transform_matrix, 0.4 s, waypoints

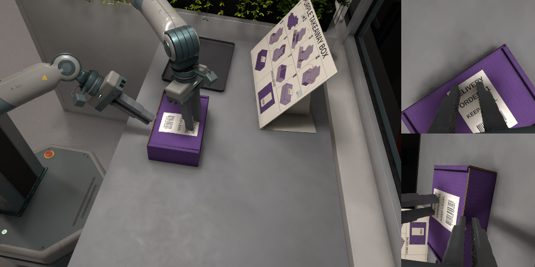R 517 42 877, 79 2 -62, -62 -1 -79, 10. L 654 47 889, 16 -6 -98, -40 -91 -1, 30. Base. Camera 721 -516 1565, -4 61 -79, 99 16 7
right matrix: 0.020 -0.617 0.787 0.517 -1.000 -0.013 0.016 0.042 0.001 -0.787 -0.617 0.877; gripper: 0.010
left matrix: 0.900 -0.403 0.164 0.654 -0.399 -0.915 -0.063 0.047 0.175 -0.009 -0.985 0.889; gripper: 0.030
base: 0.000 0.000 0.000

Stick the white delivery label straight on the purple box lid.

right matrix: 0.019 -0.617 0.787 0.525 -1.000 -0.012 0.015 0.043 0.000 -0.787 -0.617 0.871
left matrix: 0.901 -0.404 0.157 0.621 -0.398 -0.915 -0.070 0.045 0.172 0.000 -0.985 0.882
